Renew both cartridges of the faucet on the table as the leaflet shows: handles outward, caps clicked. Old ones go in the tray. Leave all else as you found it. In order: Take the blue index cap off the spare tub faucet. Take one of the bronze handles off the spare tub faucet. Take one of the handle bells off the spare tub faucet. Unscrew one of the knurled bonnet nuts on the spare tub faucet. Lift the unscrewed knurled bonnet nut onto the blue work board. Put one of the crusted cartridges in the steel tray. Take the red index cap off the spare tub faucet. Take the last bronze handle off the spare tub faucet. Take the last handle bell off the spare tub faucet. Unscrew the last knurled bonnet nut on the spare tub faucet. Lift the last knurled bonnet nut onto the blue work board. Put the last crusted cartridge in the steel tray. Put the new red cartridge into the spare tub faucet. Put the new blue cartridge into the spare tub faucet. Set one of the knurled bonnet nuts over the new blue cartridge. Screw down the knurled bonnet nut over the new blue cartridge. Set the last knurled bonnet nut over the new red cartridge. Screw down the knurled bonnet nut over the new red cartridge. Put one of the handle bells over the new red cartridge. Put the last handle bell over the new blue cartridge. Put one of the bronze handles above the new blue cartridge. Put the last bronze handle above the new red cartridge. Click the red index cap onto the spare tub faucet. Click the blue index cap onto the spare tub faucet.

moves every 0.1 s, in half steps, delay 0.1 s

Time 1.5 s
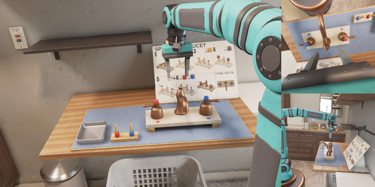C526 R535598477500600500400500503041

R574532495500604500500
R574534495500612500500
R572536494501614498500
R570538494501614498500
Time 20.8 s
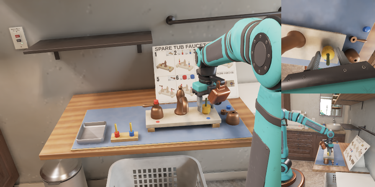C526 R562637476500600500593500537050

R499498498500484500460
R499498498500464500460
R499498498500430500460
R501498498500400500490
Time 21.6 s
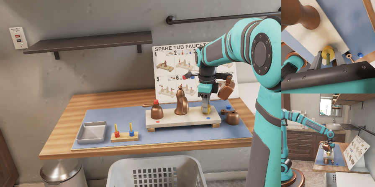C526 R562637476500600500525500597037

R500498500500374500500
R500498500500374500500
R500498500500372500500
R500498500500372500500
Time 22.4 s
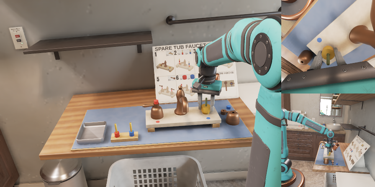C526 R562637476500600500404500527037

R500498500500374500500
R500498500500380500500
R500498500500416500500
R500498500500458500500
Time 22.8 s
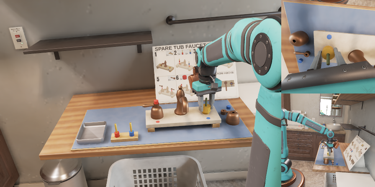C526 R562637476500600500409500458037

hold
hold
R500498500500500500500
hold
R500498500500502500511
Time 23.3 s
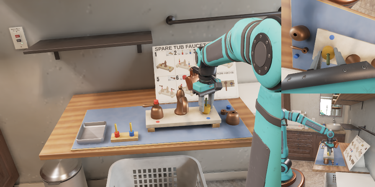C526 R562637476500600500412500453037

R500498500500516500500
R500498500500536500500
R499498498500570500500
R499498498500600500500
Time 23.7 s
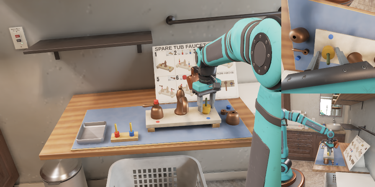C526 R562637476500600500404500471048

R499498498500620500500
R501498498500626500500
R501498498500626500500
R501498498500626500500
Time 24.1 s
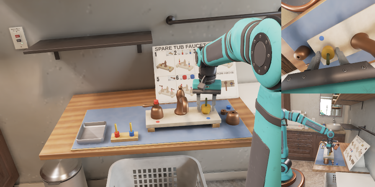C526 R562637476499600500410500543048

R500498500501626498500
R500498500501626498500
R498498499500626500500
R499498498500626500500
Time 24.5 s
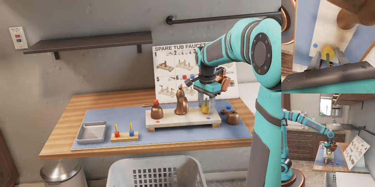C526 R562637476500600500466500594048

R501498498500626500500
R501498498500626500500
R501498498500626500500
R499498498500626500500
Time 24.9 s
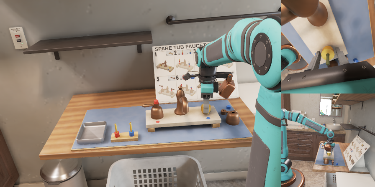C526 R562637476500600500541500591048

R499498498498626499500
R501498498500620500500
R501498498500584500500
R501498498500542500500
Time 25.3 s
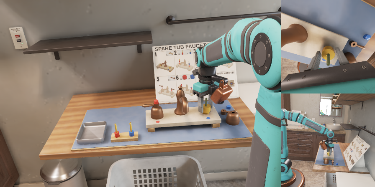C526 R562637476500600500591500542048

R501498498499512502500
hold
hold
R498496499500484500460
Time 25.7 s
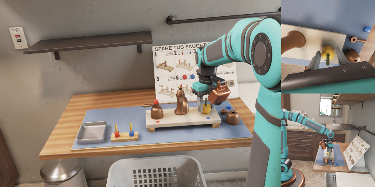C526 R562637476499600500593501537048

R498496499500464500460
R501498498500430500460
R501498498500400500500
R501498498500380500500
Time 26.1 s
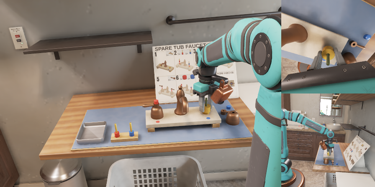C526 R562637476500600500574501567037

R501498498500374500500
R500498500502374501500
R500498500502374501500
R500498500502374501500
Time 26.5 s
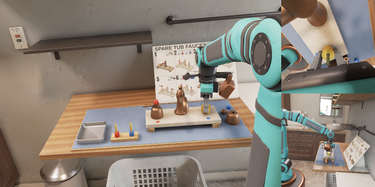C526 R562637476500600500506500600037

R500498500502374501500
R500498500502374501500
R500498500502374501500
R500498500502372501500
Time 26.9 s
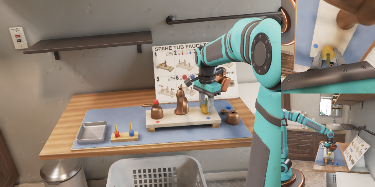C526 R562637476500600499435500576037

R500498500502372501500
R500498500502374501500
R500498500501374502500
R500498500501374502500
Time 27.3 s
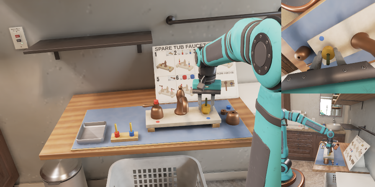C526 R562637476500600500400500508037

R500498500501380502500
R500498500499416502500
hold
R500498500499488502500
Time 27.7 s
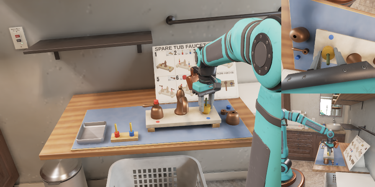C526 R562637476500600500411500454037

hold
hold
R500498500499516502510
R500498500499536502500
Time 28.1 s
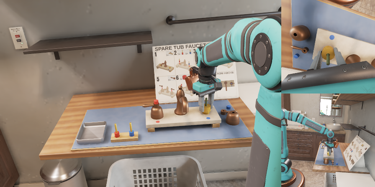C526 R562637476500600500411500454047

R498500499499572502500
R499498498500600500500
R499498498500620500500
R501498498500626500500
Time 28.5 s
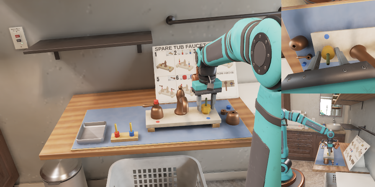C526 R562637476500600500400500506047

R501498498500626500500
R501498498501626498500
R499498498501626498500
R499498498500626500500
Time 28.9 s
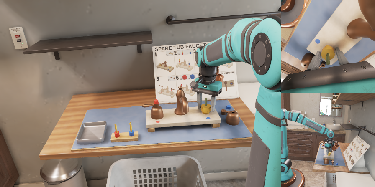C526 R562637476500600500433500574047

R501498498500626500500
R501498498500626500500
R500498500500626500500
R498498499500626500500
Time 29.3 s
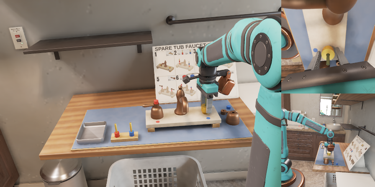C526 R562637476500600500504500600047

R501498498500626500500
R501498498498626499500
R501496498500628500500
R501498498500620500500
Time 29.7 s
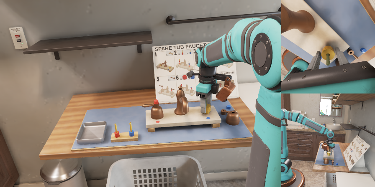C526 R562637476500600500573500569047

R499498498500584500500
hold
R500498500499512502500
hold
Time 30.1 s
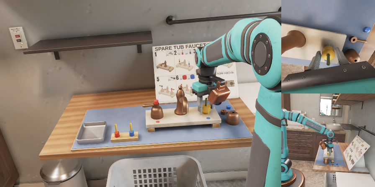C526 R562637476500600500593500538047

hold
R499498498500484500460
R499498498500464500460
R499498498500430500460
